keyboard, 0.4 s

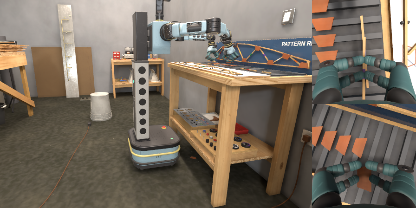R 613 106 1586, 37 90 22, 53 -1 -85, 6, tips 19 -12 106, 19 10 105, -19 18 110, -19 -18 109. L 508 111 1754, 6 94 -33, -99 1 -14, 0, tips 19 6 109, 19 -7 109, -19 -7 108, -19 7 108. Base. Camera 998, 0 28 96, 100 0 0

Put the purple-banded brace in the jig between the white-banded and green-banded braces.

R> a99 r1 s3 q22 x1 L> a82 s17 e13 middle 0 1 0 ring 0 -1 0
